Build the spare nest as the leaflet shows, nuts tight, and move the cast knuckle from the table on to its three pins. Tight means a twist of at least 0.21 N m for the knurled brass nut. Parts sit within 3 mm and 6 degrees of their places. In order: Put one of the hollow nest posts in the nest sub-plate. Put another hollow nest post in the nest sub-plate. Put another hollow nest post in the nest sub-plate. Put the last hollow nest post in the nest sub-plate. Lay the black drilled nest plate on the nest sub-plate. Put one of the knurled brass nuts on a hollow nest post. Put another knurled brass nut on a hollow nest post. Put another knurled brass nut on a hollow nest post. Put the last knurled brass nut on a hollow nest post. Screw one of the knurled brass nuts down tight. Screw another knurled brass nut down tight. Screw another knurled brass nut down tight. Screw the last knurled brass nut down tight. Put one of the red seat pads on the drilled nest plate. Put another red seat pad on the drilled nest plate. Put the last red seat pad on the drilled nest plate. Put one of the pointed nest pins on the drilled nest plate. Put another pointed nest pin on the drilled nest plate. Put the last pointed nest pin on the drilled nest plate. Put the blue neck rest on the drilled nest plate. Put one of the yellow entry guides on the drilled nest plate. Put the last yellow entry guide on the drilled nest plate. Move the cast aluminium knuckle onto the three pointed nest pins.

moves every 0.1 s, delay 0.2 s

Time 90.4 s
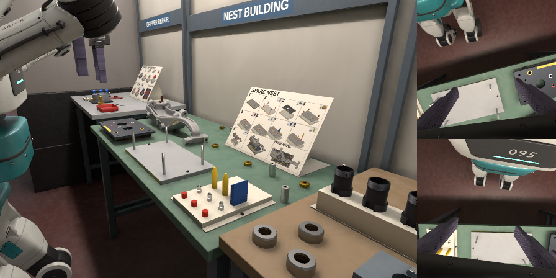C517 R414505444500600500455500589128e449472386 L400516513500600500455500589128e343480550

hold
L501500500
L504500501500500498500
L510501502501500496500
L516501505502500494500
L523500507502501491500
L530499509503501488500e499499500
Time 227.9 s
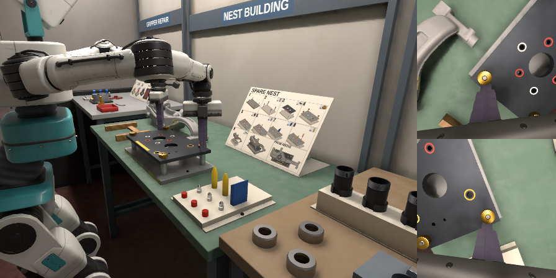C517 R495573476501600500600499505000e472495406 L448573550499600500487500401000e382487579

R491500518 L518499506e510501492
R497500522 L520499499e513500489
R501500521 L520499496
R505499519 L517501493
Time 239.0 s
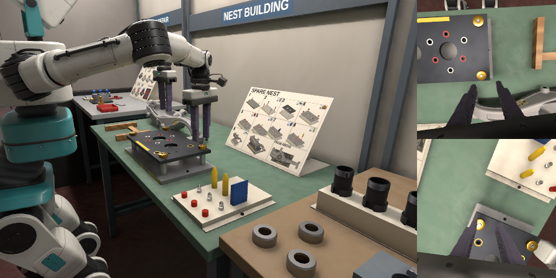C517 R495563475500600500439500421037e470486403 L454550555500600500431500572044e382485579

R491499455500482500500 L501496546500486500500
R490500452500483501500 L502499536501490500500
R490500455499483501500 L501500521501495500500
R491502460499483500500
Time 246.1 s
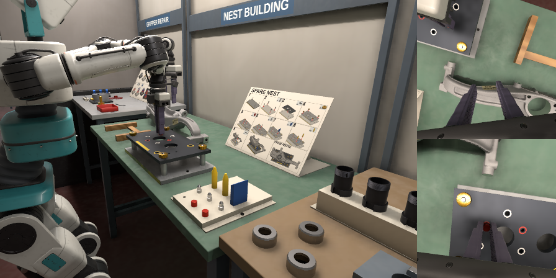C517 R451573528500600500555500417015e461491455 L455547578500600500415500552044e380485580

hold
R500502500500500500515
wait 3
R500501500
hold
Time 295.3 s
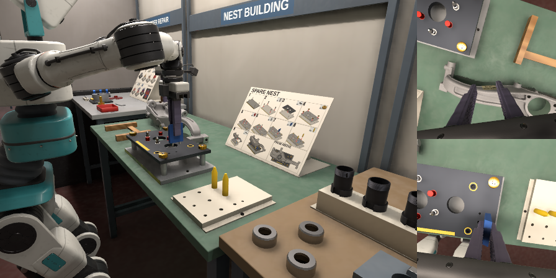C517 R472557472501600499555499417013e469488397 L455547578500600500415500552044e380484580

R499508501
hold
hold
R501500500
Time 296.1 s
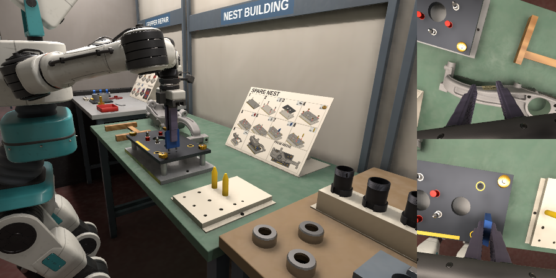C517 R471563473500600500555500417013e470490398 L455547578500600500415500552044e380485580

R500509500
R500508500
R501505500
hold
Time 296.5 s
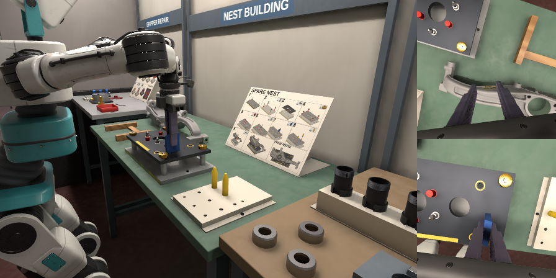C517 R471567473500600500555500417013e470492399 L455547578500600500415500552044e380485580

hold
hold
R500500500
hold
hold
hold
R500500500500500500515
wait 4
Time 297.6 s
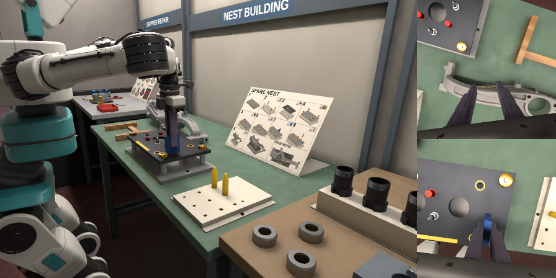C517 R471567473500600500555500417013e470492399 L455547578500600500415500552044e380485580

hold
R500495500
R501481500
R503468497500500500510
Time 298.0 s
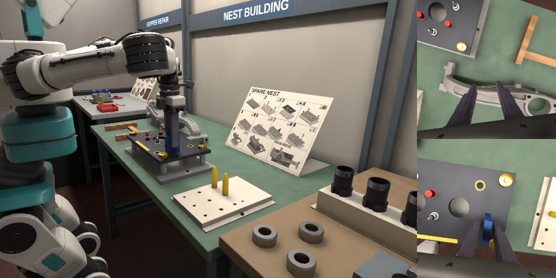C517 R471566473500600500555500417028e470492399 L455547578500600500415500552044e380485580

R508464491
R517471482
R529483471
R537494462
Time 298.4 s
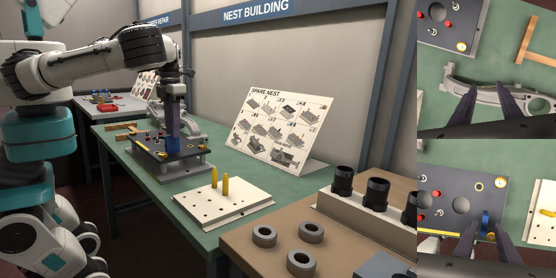C517 R474554471500600500555500417038e468488394 L455547578500600500415500552044e380485580

R540499460
R539501460e491504478
R539504460
R537509461
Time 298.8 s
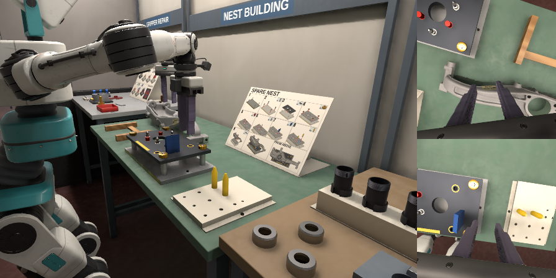C517 R489551455500600501555501417038e464490383 L455547578500600500415500552044e380485580

R534520465
R527531473
R514542486
R504545496
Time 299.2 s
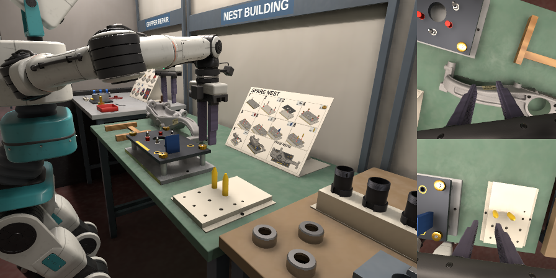C517 R506559438499600500555501417038e462495377 L455547578500600500415500552044e380485580

R500540500
R499533501e501506501
R500529501
R500523501
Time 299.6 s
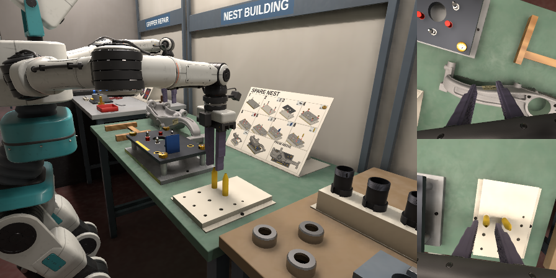C517 R507575437500600500555500417038e462500377 L455547578500600500415500552044e380485580

R500512500
R500503500
hold
hold
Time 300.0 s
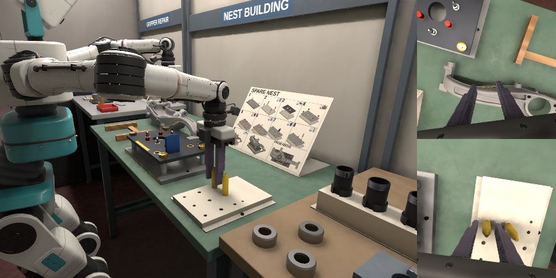C517 R507583437500600500555500417038e463501378 L455547578500600500415500552044e380485580

R500499500500500500462
hold
hold
hold
hold
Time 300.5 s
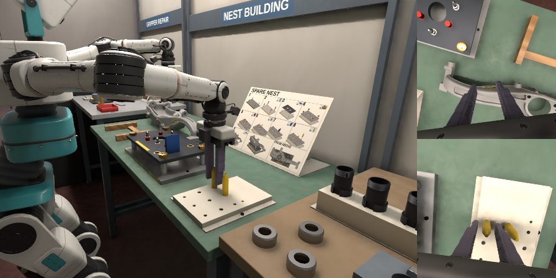C517 R507583437500600500555500417019e463501377 L455547578500600500415500552044e380485580

hold
R500494500
R500480500
R500465501
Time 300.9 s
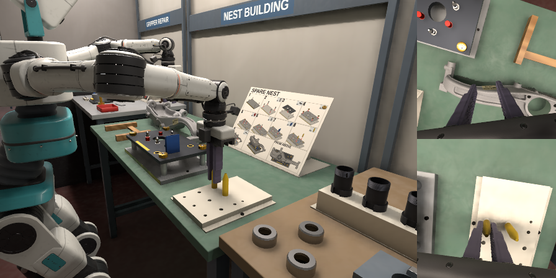C517 R507582437500600500555500417016e463501377 L455547578500600500415500552044e380485580

R499455502
R496453509
R490461525
R485473539e511484525
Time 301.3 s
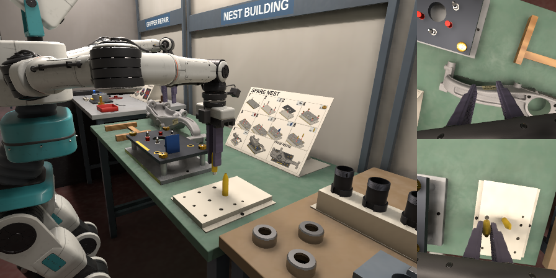C517 R506562440500600501555500417016e462496377 L455547578500600500415500552044e380485580

R483484546
R481492548
R480497550
R481499550
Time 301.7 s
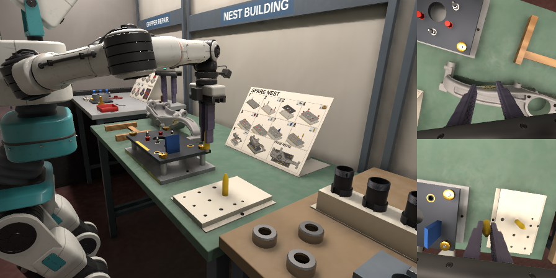C517 R499556457500600500555499417016e467491389 L455547578500600500415500552044e380484580

R481500550
R481501550
R481504550e504495542
R484509543
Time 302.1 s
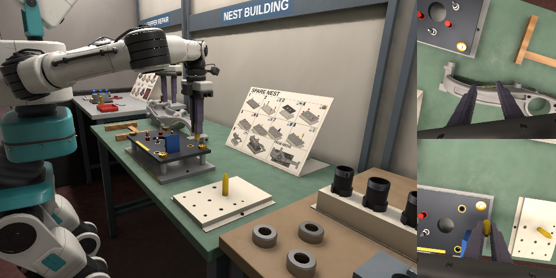C517 R490556479500600499555500417016e471490407 L455547578500600500415500552044e380484580

R490516526
R496519511
R500511502
R500503500
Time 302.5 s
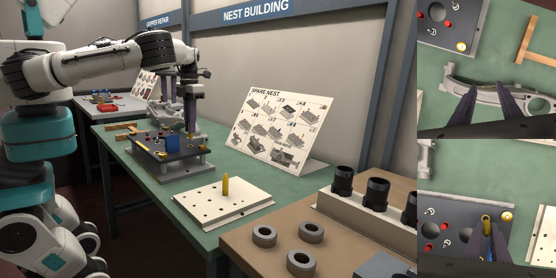C517 R485562492500600500555500417016e472491418 L455547578500600500415500552044e380484580

hold
hold
R500503500
R500507500
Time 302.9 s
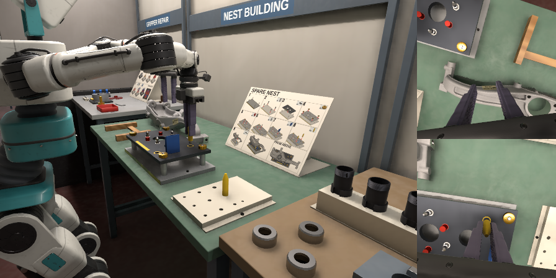C517 R485563492500600500555500417016e472491418 L455547578500600500415500552044e380484580

R500509500
R500509500
R500509500
R500509500
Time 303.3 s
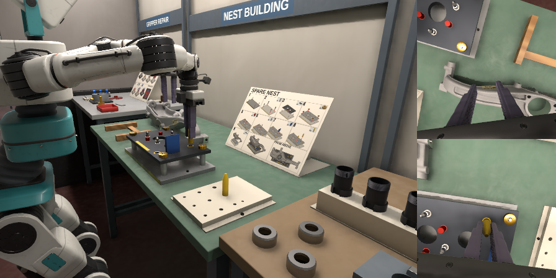C517 R485566492500600500555500417016e472493418 L455547578500600500415500552044e380484580

R500505500
hold
hold
R500501500500500500515
hold
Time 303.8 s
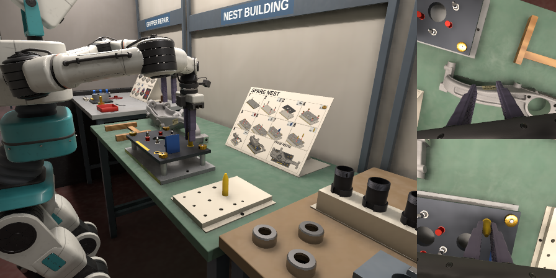C517 R485568492500600500555500417016e472494418 L455547578500600500415500552044e380484580

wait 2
R500500500
hold
R500493500
R500479500
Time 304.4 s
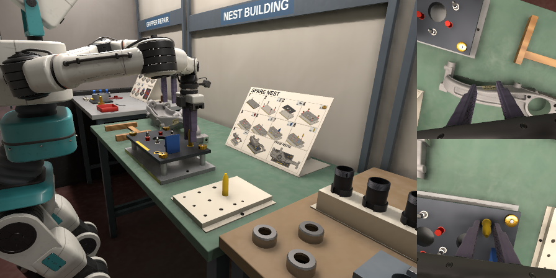C517 R485568492500600500555500417031e472494418 L455547578500600500415500552044e380484580

R503471494500500500506
R507472484
R512481472
R517492460
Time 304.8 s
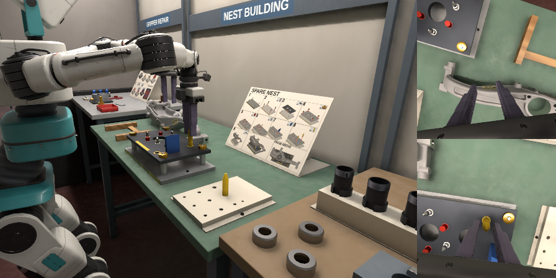C517 R486559490500600500555500417031e472490415 L455547578500600500415500552044e380484580

R520498454
R521500452
R521501452e492502465
R520501453
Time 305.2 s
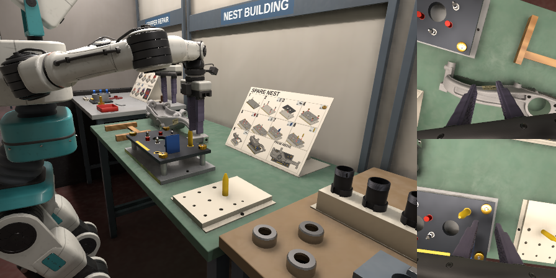C517 R494556472500600501555500417037e470491399 L455547578500600500415500552044e380484580

R520500453
R521501452
R521502452
R520504453
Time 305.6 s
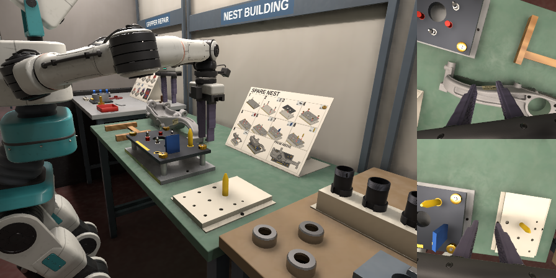C517 R503556452500600501555500417037e465492384 L455547578500600500415500552044e380485580

R519509454
R518516457
R514525468
R507534485e498508495
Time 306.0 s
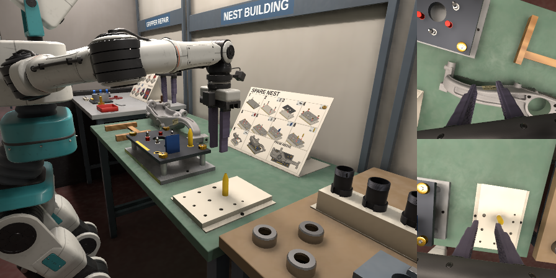C517 R513560429500600501555501417037e461496375 L455547578500600500415500552044e380485580

R502537496e501507500
R501534500e501507501
R500530500
R500526501
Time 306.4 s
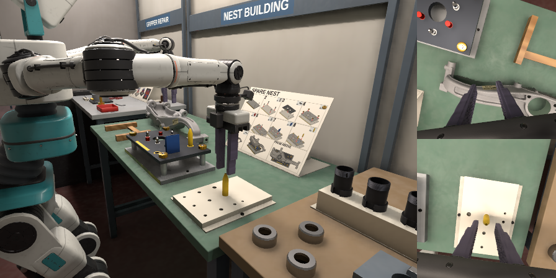C517 R514573425500600500555500417037e460500374 L455547578500600500415500552044e380485580

R500519500
R500508500
hold
hold
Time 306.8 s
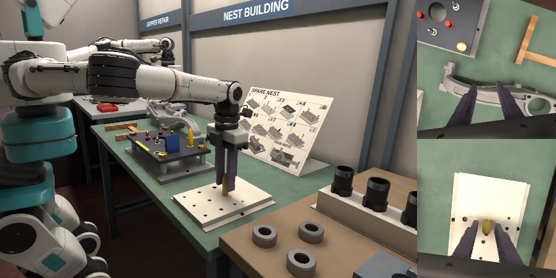C517 R515583425500600500555500417037e461502374 L455547578500600500415500552044e380485580

hold
R500500500500500500462
hold
hold
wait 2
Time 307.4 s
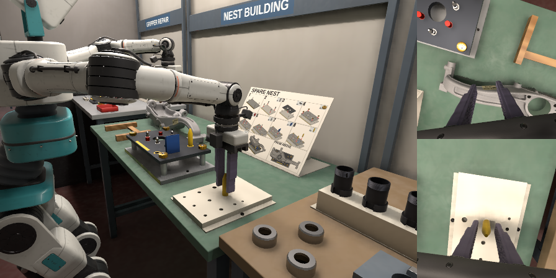C517 R514583425500600500555500417029e461502374 L455547578500600500415500552044e380485580

hold
R500492500
R500477500
R500462501
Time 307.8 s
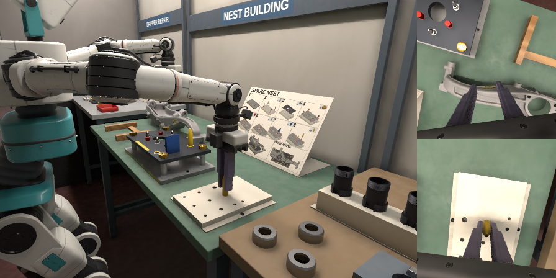C517 R514583425500600500555500417016e461502374 L455547578500600500415500552044e380485580

R498453501
R488454503
R473462508
R460474511
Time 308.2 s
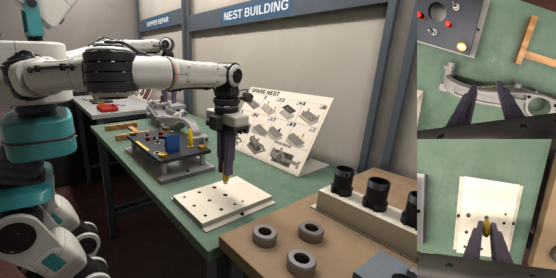C517 R514566425501600500555500417016e459498372 L455547578500600500415500552044e380485580

R453485513e491495489
R450494515
R449498517
R450500520
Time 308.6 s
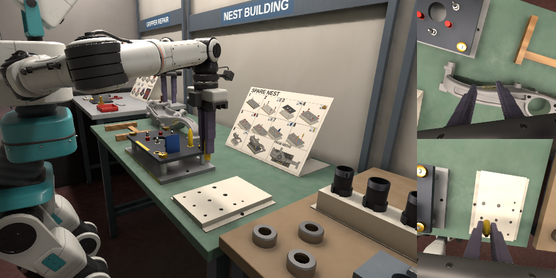C517 R496556430501600500555499417016e455496367 L455547578500600500415500552044e380484580

R452501525
R456501531
R461501537e516488524
R468501543e520484533
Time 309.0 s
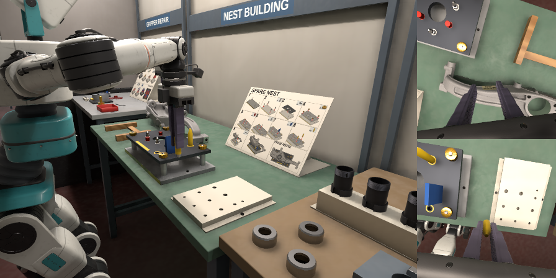C517 R475555440501600500555499417016e456495369 L455547578500600500415500552044e380484580

R475501547
R479502550
R481504551
R486510540
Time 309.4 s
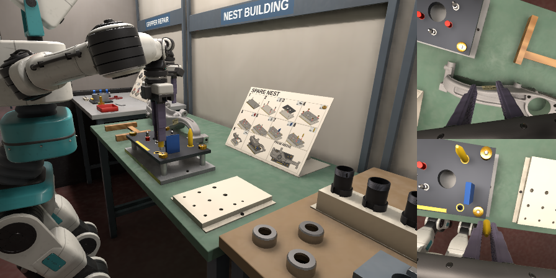C517 R462556458500600499555499417016e466489387 L455547578500600500415500552044e380484580

R493519523
R497519508
R500510502
hold
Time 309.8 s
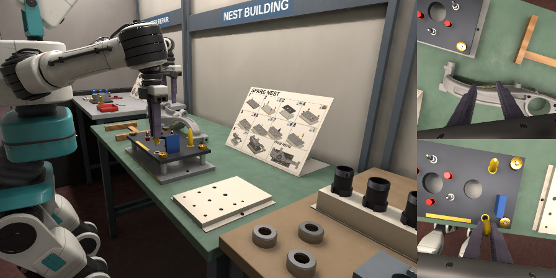C517 R457561473500600499555499417016e470489399 L455547578500600500415500552044e380484580

hold
hold
R500503500
R500507500
R500509500
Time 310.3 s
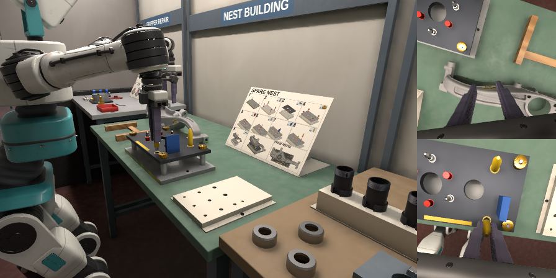C517 R457563473500600500555500417016e470490399 L455547578500600500415500552044e380484580

R500509499
R500509499
R501508500
R500505500
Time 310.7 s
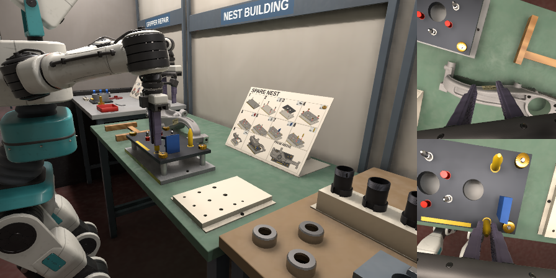C517 R457567473500600500555500417016e470492399 L455547578500600500415500552044e380485580

hold
hold
R500501500500500500515
hold
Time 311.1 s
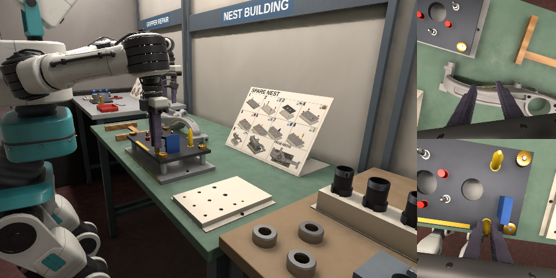C517 R457568473500600500555500417016e470492399 L455547578500600500415500552044e380484580

hold
hold
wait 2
R500492500e499494499 L495499504499494500535
R500478500e497486500 L487498512498484500500
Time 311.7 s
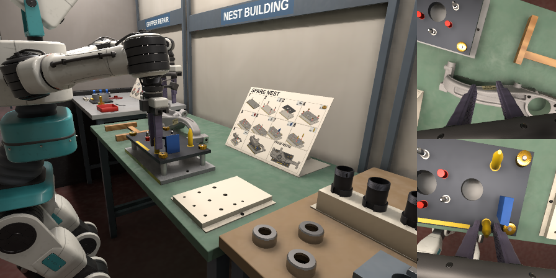C517 R457568473500600500555500417031e470493399 L455547578500600500415500552044e380485580

R500464501501500501540 L479497519497475501500
R499456501502499502540 L474496523496469501500
R503459506505499504540 L474495523496465501500
R510468515509498508540 L475496522496464501500
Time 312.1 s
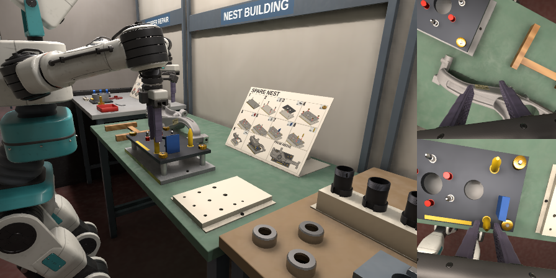C517 R457557473499600501556501417031e469486397 L448546584500600497404501527078e372484586

R519478524511498509539 L478496520495465502500
R529487533511498508500 L480496518494465503500
R535492538509498507500 L480496518494464503500
R536495540507498506500 L479497519494464503500e480499507
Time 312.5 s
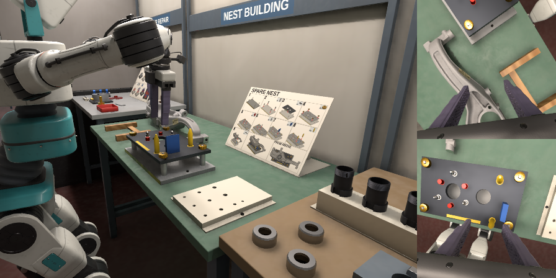C517 R463544481488598514557518420078e469487398 L438544593502599490404499473079e362485590

R537497540507499504500 L478497521494465503500e478498506
R537498540506499503500 L477496521494465503500
R537498539506499503500 L476495521494465504500
R537499540506500503500 L477496521493465505500
